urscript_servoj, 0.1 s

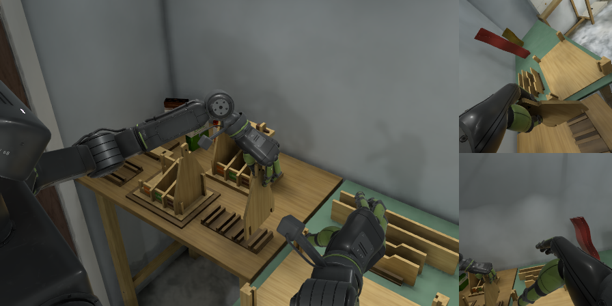R joints 24 58 1 129 -114 53 -117, 475 -210 445, 36 76 -55, 92 -18 35, 96, tips 15 -12 123, 21 106 124, 4 106 125, -13 107 122, -28 104 102. L joints 62 25 -42 63 72 -73 -50, 635 152 214, 15 4 -99, -37 93 -2, 2, tips 14 -38 125, 24 -54 126, 7 -56 125, -10 -42 56, -22 -42 51. Torso joints 470. Base. Camera 5 -589 1027, 47 65 -60, 79 -61 -4
servoj([0.4234, 1.0127, 0.0133, 2.2543, -1.9813, 0.9326, -2.0333]) # right
rq_move(0) # right
set_thumb([0.015, -0.012, 0.123]) # right
set_index([0.021, 0.106, 0.124]) # right
set_middle([0.004, 0.106, 0.125]) # right
set_ring([-0.013, 0.107, 0.122]) # right
set_little([-0.028, 0.104, 0.102]) # right
servoj([1.0746, 0.4278, -0.7286, 1.1036, 1.2544, -1.2820, -0.8734]) # left
rq_move(249) # left
set_thumb([0.014, -0.038, 0.125]) # left
set_index([0.024, -0.054, 0.126]) # left
set_middle([0.007, -0.056, 0.125]) # left
set_ring([-0.010, -0.042, 0.056]) # left
set_little([-0.022, -0.042, 0.051]) # left
set_torso([0.470])
set_base([0.000, 0.000, 0.0000])

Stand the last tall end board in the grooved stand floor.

servoj([1.0928, 0.4726, -0.7090, 1.2263, 1.1912, -1.3015, -0.6221]) # left
rq_move(255) # left
set_thumb([0.018, -0.063, 0.115]) # left
set_index([0.021, -0.042, 0.121]) # left
set_middle([0.006, -0.046, 0.119]) # left
set_ring([-0.010, -0.043, 0.056]) # left
set_base([0.000, 0.000, -0.0001])
